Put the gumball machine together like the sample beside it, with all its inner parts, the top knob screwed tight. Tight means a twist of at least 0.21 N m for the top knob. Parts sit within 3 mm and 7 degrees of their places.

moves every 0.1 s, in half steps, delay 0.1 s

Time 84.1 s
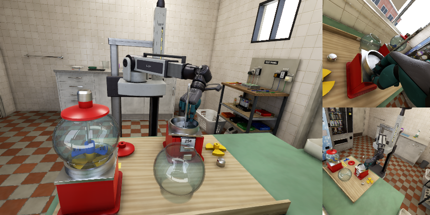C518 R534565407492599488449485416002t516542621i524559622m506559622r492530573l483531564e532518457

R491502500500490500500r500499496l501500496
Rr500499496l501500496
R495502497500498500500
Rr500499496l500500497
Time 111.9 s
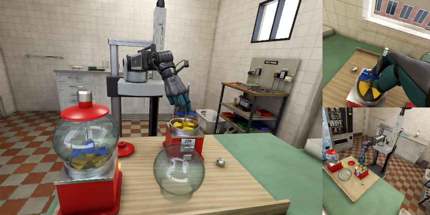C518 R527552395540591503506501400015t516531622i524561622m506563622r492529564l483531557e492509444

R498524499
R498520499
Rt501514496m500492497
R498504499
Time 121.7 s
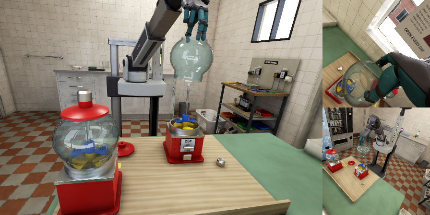C518 R527485394493600500525501403083t515499622i523597621m506596623r492529565l482531557e509447440

hold
R496498498
R495498497
hold
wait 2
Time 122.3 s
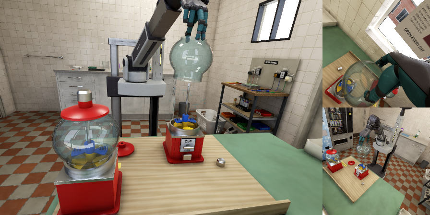C518 R526485394493600500525501403083t515499622i523597621m506596623r492529565l482531557e509447440

R496512498501500494500t499523500m501487500r500500498l501500500
R495530497501500489500
R495556497502500492500
R496578498501500494500
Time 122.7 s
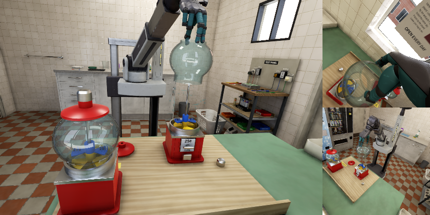C518 R526490394498600500525501403083t514499622i524597621m506596623r492529564l483531557e506453440

R496592498
R496596498500500500500
R498594499t502523500
R498586499
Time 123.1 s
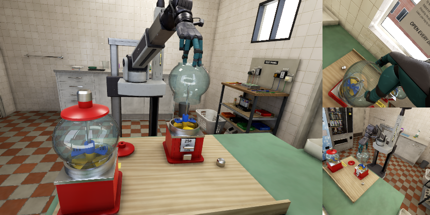C518 R526511394500600501525501403083t514499622i524597621m506596623r492529564l483531557e505472441

R498568499
R498548499
R498534499
R496530498
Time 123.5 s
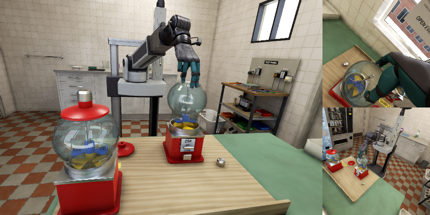C518 R526525394499600501525501403083t514499622i524597621m506596623r492529564l483531557e505482442

R496526498
R498522499
R498512499
R496508498
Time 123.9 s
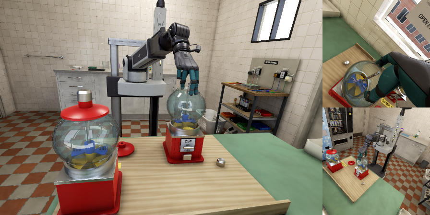C518 R526530394500600500525500403083t515499622i524597621m507596623r492529564l483531557e505485442

hold
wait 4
R496500498
R496494498
R496492498499500497500
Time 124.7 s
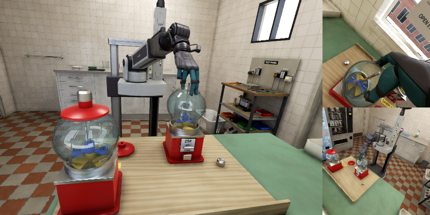C518 R526529394499600501525501403083t515499622i524597621m506596623r492529564l483531557e505485442

R496490498501500494500
R496496498
R496506498499500497500
R498512499
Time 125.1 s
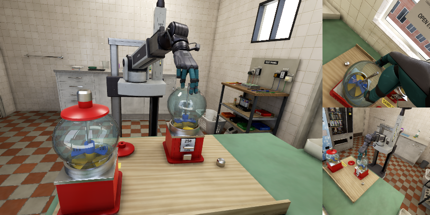C518 R526529394502600501525500403083t515499622i524597621m506596623r492529564l483531557e503485442

R498512499
hold
hold
hold
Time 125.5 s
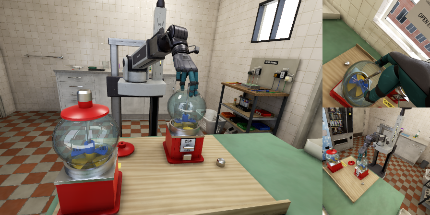C518 R526531394503600500525500403083t515499622i524597621m506596623r492529564l483531557e503487442

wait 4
R498506499
R498514499
R498518499501500503500
R498516499
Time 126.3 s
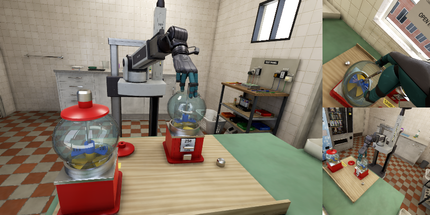C518 R526534394502600501525500403083t515499622i524597621m506596623r492529564l483531557e504489442

R498508499
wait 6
Rt501511501i499497501m500493501r500500499
Rt499500500i500501500m500501500r500500499
Rt500499500r499500500
Rr499500500
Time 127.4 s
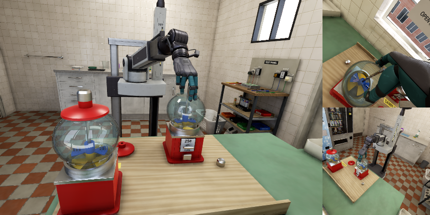C518 R526535395501600501525500403086t515497622i524599621m506598623r492529564l483531557e504490442

Rt500499500i500501500m500501500r500500499
R497496496r500500499
R497484496t500495500i500504499m500505500r500500501l500500501
R498468499t500494500i500505498m500507500r499501505l500500502
R498450499i500504499r499501505l500501508
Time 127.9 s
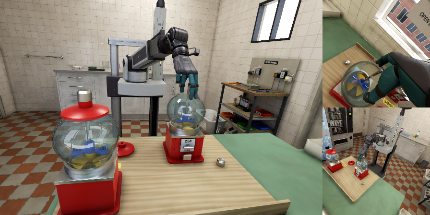C518 R526531394501600500525500403093t515492622i524602620m506603623r492529566l482531558e504487442

R495442497l500500506
R475464496501500498500r500501508l500501509
R453498496502498496500r500502507l500501506
R435536495502496496500
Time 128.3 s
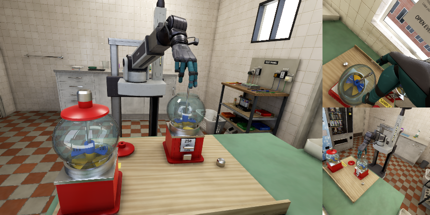C518 R521524394503600501525500403093t515490622i524604619m506605623r492530575l482531567e499481441

R424560494500496496500r500501502l500501502
R420568494501498494500l500501502
R421568495503498495500l500501502
R424568494503496495500
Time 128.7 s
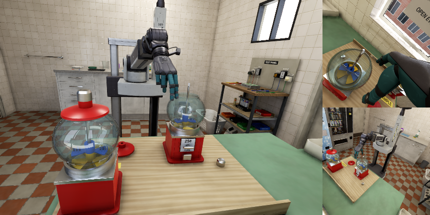C518 R504538393507600502528500404093t515490622i524604619m506605623r492531578l482532569e483493441

R422568493502496496500
R422568493502498496500
R422568493502498496500
R421568495502496496500
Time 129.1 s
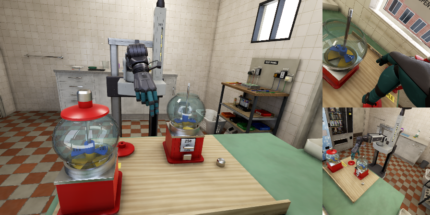C518 R485555392511599504531501405093t515490622i524604619m506605623r492531578l482533570e467506440

R423568496503496495500
R424568494503496495500
R424568494502498496500
R430568495502498496500
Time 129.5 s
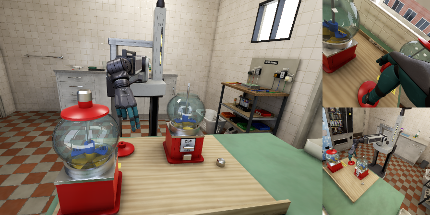C518 R469570392515599506534501406093t515490622i524604619m506605623r492531578l482533570e452518439

R442564494502496496500
R464552495
R486538497501500498500
R496522500
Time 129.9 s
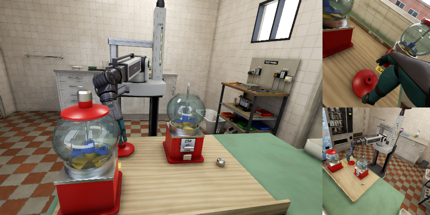C518 R463580391517598507535501406093t515490622i524604619m506605623r492531578l482533570e444528437

hold
hold
hold
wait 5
R501500498
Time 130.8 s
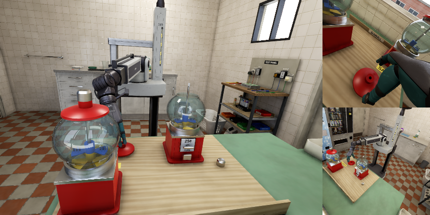C518 R463581391517598507535501406093t515490622i524604619m506605623r492531578l482533570e444529437

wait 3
R501506498t500503500i500497501m500496500
R501510498t500507500i500494502m500493500
R501514498t500510500i500491503m500490500
R501518498t500510500i500490503m500489500
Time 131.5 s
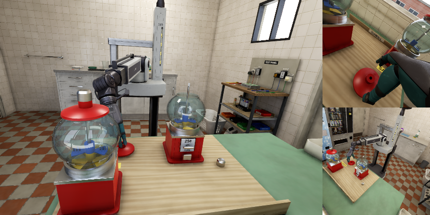C518 R463583391517598507535501406086t515497622i524598621m506598623r492531578l482533570e444530437

R501522498t500510500i500490502m500489500
R501526498t500511500i500490501m500489500
R500526500t500510500i500489501m500489500
R500524500t500508500i500495500m500495500
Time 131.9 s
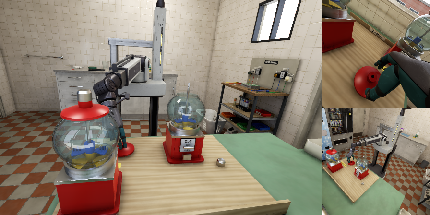C518 R463588391517598507535501406059t515510622i524584623m506584623r492531578l482533570e444534437

Rt500506500i500496500m500495500
R499504497i500498500
Rt500499500i500497500
Rt500500499
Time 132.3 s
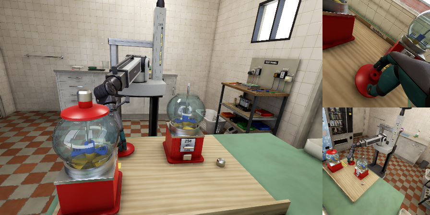C518 R463590391517598507535501406049t515516622i524581623m506580623r492531578l482533570e444536437

Ri500499500m500498499
Rt500509499i500496500m500495499r500499497l501499499
Rt500501500i500499500m501500500r499500500l500500501
Rt500504500i500497500m500498500r500500499l501500500
Rt500497501i500502500m500503501r500500501l500501502
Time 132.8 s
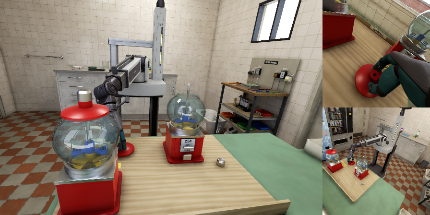C518 R463590391517598507535501406044t515518622i524578623m506578623r492531578l482532570e444536437

Rt500497500m500502500
Rt499500500i500497500m500498500l500500501
Rt500505500i500495500m500494500
Rt500504500i500495500m500495500
Rt500504500i500494500m500495500
Rt500504500i500493500m500495500
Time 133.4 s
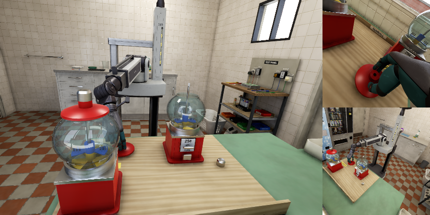C518 R463590391517598507535501406037t515521622i524573623m506573623r492531578l482532570e444536437

Ri500493500m500495500
Rt500504500i500493500m500495500
Rt500504500i500493499m500495500
R500500500502498501500t500505500i500498500m500495500
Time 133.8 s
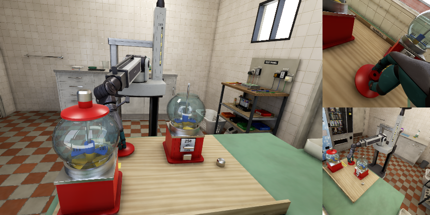C518 R463590391517598507535501406026t515525622i524564623m506567623r492531578l482532570e444536437

Rt500500499m500494500
R498502499500500500500m500494500
Rt500506499i499497500m500498499
Rt501514497i499494499m500497498r500499497l501500498
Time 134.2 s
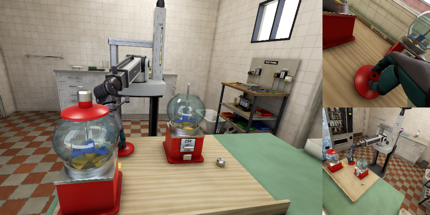C518 R463589391517598507536501407025t515523622i524564623m507563624r492531578l482532570e444536437

Rt501520495i499492498m499495497r500499496l502499496
R501498498i499492498m499493497r500499496
R501484498r500499496l502499496
R499464497t502516495m500492497r500499496l501499496
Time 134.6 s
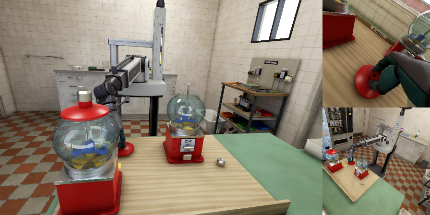C518 R463589391517598507535501407022t515527622i524563623m506564623r492530575l483531566e444535437

R498438499r500499496l501499496
R498414499r500499496l501500496
R499400497r500499496l501500497
R501396498r500499496l501500497
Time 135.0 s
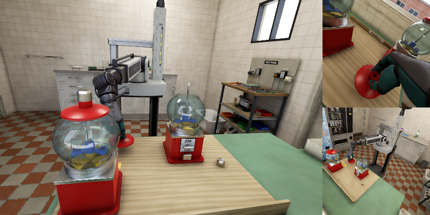C518 R463571391517598507535501406022t515527622i524563623m506564623r492529570l484530561e444520437

R505396498r500499496
R514398498
R528402499i498491498r500500497l500501499
R545406501
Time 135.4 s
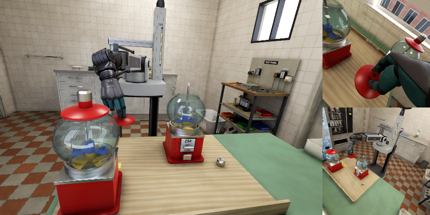C518 R466548391517598507535501406022t515527622i524563623m506564623r492528567l484530558e447502437

R560416502501498498500
R572426504r500500497
R580436503
R584440503
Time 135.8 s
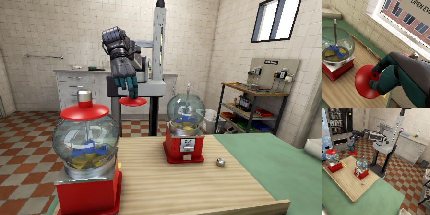C518 R482531392517598508536501407022t515527622i524563623m506564623r492528565l483531557e459488437

R587442502
R586442504
R586442504
R584442503
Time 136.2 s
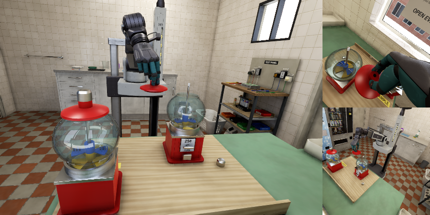C518 R499520393516598508536501407022t515527622i524563623m506564623r492528565l483531557e475477437

R584440503500498500500
R584444503
R582464502
R573488502
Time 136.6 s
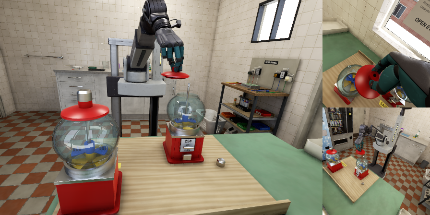C518 R520508394516598508537501407022t515527622i524563623m506564623r492528565l483531557e491468437

R545512501
R516528499
R501522498
hold
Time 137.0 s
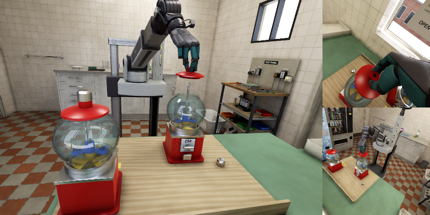C518 R526511395516598508537501407022t515527622i524563623m506564623r492528565l483531557e496471437

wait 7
R496498498
hold
hold
hold
